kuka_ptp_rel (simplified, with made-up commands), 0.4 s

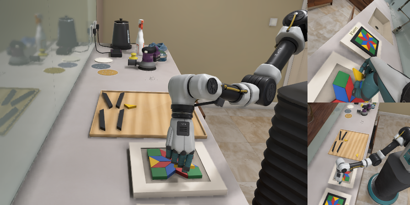R joints 49 -11 59 12 -90 -46, 612 -79 64, -10 -15 -98, 56 81 -18, 15, tips 17 25 106, 17 66 108, 6 44 68, -10 41 61, -21 40 55. Torso joints 447. Base. Camera 1102 450 548, -53 -75 -38, -83 56 6

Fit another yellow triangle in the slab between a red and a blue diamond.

PTP_REL {A1 0.12, A2 -0.35, A3 -0.30, A4 -0.43, A5 0.17, A6 0.12}
GRIP(12.5)
SET_base({forward 2.0, left -74.5, turn_left 6.34})
